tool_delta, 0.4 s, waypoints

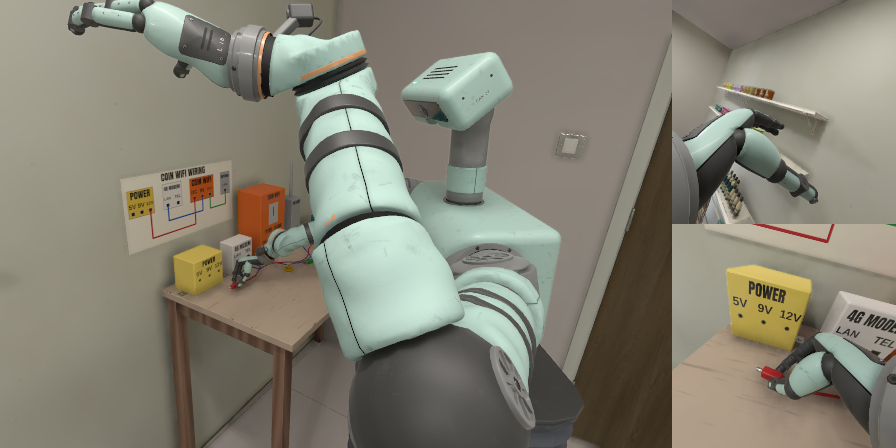R -276 618 1108, -33 85 -42, -79 0 62, 2, tips 13 28 104, 13 49 105, 5 37 55. L -203 -23 425, -79 19 58, 61 38 70, 81, tips 13 10 103, 18 -89 104, 3 -89 105. Base. Camera 641, 2 33 94, 100 -7 0

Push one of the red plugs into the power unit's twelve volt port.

R510488481483500527498t501509497i502491497m500500499 L500500499 B500500500
